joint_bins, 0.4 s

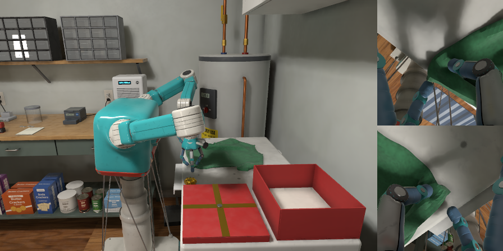R joints 103 60 -85 136 98 -76 -85, 322 -159 29, 4 0 -100, -100 0 -4, 30, tips 0 -22 123, 92 0 112, 0 22 123, -97 0 108. L joints 114 52 -94 137 -79 67 104, 298 123 28, 4 0 -100, 100 1 4, 31, tips 0 22 123, 94 0 111, 0 -22 123, -97 0 108. Torso joints 327. Base. Camera 306 -1214 529, 0 96 -29, 100 -1 -2

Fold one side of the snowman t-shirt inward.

146 137 135 116 161 120 123 24 128 136 125 127 128 129 128 117 123 130 128 130 138 142 146 120 163 142 93 19 128 120 125 126 128 130 128 140 123 130 128 129 127 128 128 128
